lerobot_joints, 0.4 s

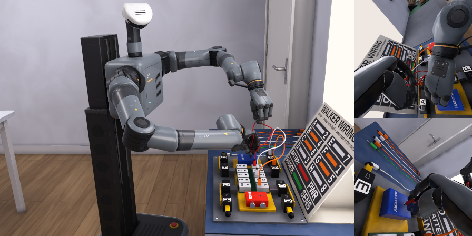R joints 35 62 -51 98 -78 30 116, 553 -83 73, 36 18 -92, 22 94 27, 0, tips 17 41 122, 25 61 125, 6 48 122, -13 50 121. L joints 85 45 -78 102 80 -48 22, 583 -75 195, 1 -1 -100, -53 85 -1, 0, tips 16 -38 107, 24 -49 109, 6 -45 63, -14 -43 56. Torso joints 557. Base. Camera 609 -1358 623, -26 92 -30, 97 26 -5
{"right_j1.pos": 35.3, "right_j2.pos": 61.7, "right_j3.pos": -51.0, "right_j4.pos": 97.7, "right_j5.pos": -77.9, "right_j6.pos": 30.2, "right_j7.pos": 115.6, "right_grip.pos": 0, "right_thumb_x.pos": 17.1, "right_thumb_y.pos": 40.6, "right_thumb_z.pos": 122.5, "right_index_x.pos": 24.7, "right_index_y.pos": 60.8, "right_index_z.pos": 125.4, "right_middle_x.pos": 5.6, "right_middle_y.pos": 48.0, "right_middle_z.pos": 122.2, "right_ring_x.pos": -12.8, "right_ring_y.pos": 49.8, "right_ring_z.pos": 121.0, "left_j1.pos": 85.0, "left_j2.pos": 45.0, "left_j3.pos": -77.9, "left_j4.pos": 102.1, "left_j5.pos": 79.5, "left_j6.pos": -48.0, "left_j7.pos": 21.5, "left_grip.pos": 0, "left_thumb_x.pos": 16.2, "left_thumb_y.pos": -38.5, "left_thumb_z.pos": 107.4, "left_index_x.pos": 24.1, "left_index_y.pos": -48.8, "left_index_z.pos": 108.8, "left_middle_x.pos": 5.6, "left_middle_y.pos": -45.1, "left_middle_z.pos": 63.4, "left_ring_x.pos": -13.6, "left_ring_y.pos": -43.2, "left_ring_z.pos": 56.4, "t1.pos": 556.7, "forward.pos": 0.0, "left.pos": 0.0, "turn_left.pos": 0.0}

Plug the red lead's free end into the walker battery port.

{"right_j1.pos": 35.0, "right_j2.pos": 61.4, "right_j3.pos": -51.1, "right_j4.pos": 97.3, "right_j5.pos": -77.7, "right_j6.pos": 30.1, "right_j7.pos": 115.0, "right_grip.pos": 0, "right_thumb_x.pos": 24.2, "right_thumb_y.pos": 65.5, "right_thumb_z.pos": 111.0, "right_index_x.pos": 22.7, "right_index_y.pos": 35.7, "right_index_z.pos": 114.3, "right_middle_x.pos": 5.6, "right_middle_y.pos": 44.2, "right_middle_z.pos": 120.2, "right_ring_x.pos": -12.9, "right_ring_y.pos": 49.8, "right_ring_z.pos": 121.1, "left_j1.pos": 85.0, "left_j2.pos": 44.9, "left_j3.pos": -77.9, "left_j4.pos": 102.0, "left_j5.pos": 79.6, "left_j6.pos": -48.0, "left_j7.pos": 21.5, "left_grip.pos": 0, "left_thumb_x.pos": 18.6, "left_thumb_y.pos": -48.6, "left_thumb_z.pos": 102.4, "left_index_x.pos": 23.2, "left_index_y.pos": -38.7, "left_index_z.pos": 101.1, "left_middle_x.pos": 5.6, "left_middle_y.pos": -45.1, "left_middle_z.pos": 63.3, "left_ring_x.pos": -13.5, "left_ring_y.pos": -43.3, "left_ring_z.pos": 56.4, "t1.pos": 556.6, "forward.pos": 0.0, "left.pos": 0.0, "turn_left.pos": 0.0}
